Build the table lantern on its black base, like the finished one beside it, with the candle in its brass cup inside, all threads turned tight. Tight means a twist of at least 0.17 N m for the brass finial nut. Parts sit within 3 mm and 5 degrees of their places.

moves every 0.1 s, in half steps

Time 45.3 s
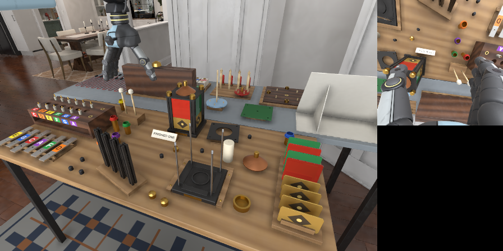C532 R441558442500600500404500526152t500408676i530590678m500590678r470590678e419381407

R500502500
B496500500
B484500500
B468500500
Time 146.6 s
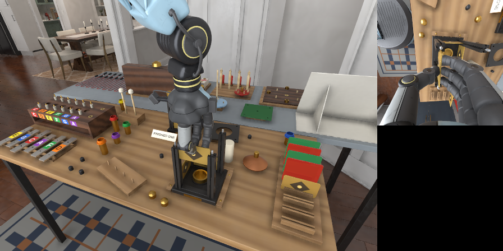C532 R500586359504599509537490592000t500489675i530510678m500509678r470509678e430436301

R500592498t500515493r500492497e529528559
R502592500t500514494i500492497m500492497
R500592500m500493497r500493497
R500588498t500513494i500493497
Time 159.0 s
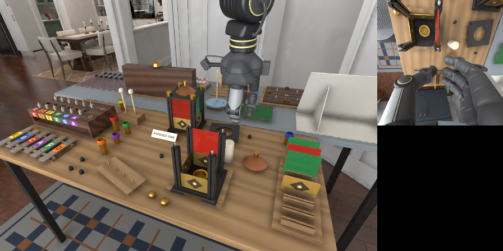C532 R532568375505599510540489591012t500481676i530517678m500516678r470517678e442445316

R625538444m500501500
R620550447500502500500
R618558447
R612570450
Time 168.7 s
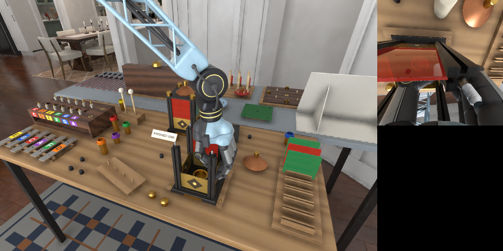C532 R517611367511599496592488462002t500487676i530512678m500512679r470512678e428463348

R498410500t500491500i500508500m500508500r500508500e458460463
R500400500t500489500i500511500m500511500r500511500e461456455
R500398500498500500500t500488500i500511500m500511500r500511500e463458455
R500400502498496500500t500488500i500511500m500511500r500511500
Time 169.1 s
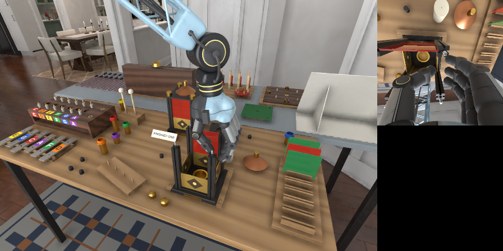C532 R517590367511599496592488462023t500476676i530522678m500522678r470522678e420455339

R503402506498486500500t500488500i500512500m500511500r500511500
R510414517500464502500t500488500i500512500m500512500r500512500
R519434538501434504500t500491500
R528458553499414504500
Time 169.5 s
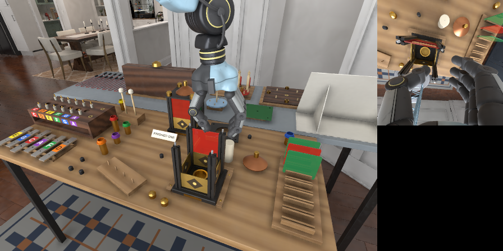C532 R519573371511599499598489485049t500463676i530536678m500536678r470536678e420448329

R529476559499404504500
R527486559501402504500
R526494555501402504500e552508499
R528502557499404504500e551516507
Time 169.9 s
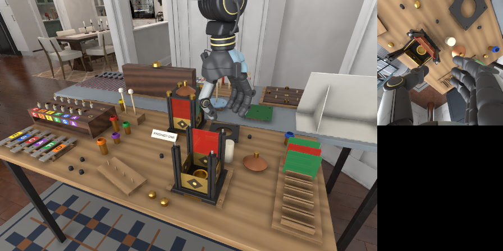C532 R524569382507600504587492549053t500461676i530537678m500538678r470538678e431448327

R527510559498404502500e554522512
R528516557498404502500
R528524557498404502500
R526546555498412502500
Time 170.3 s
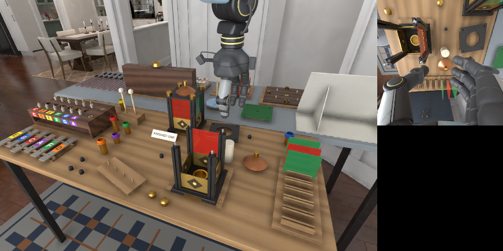C532 R529570392503600504545495589054t500460676i530537678m500538678r470538678e442453331

R521578546498426500500
R514604530500450500500
R506618515500476500500
R502608502
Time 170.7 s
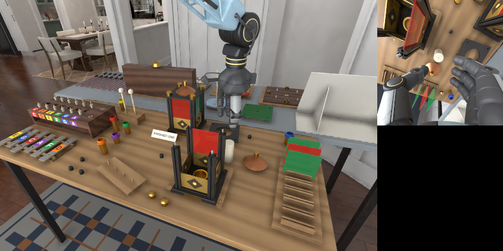C532 R533586401500600503501497600054t500460676i530537678m500538678r470538678e453463338

R500586498e512528527
R500554498
hold
hold
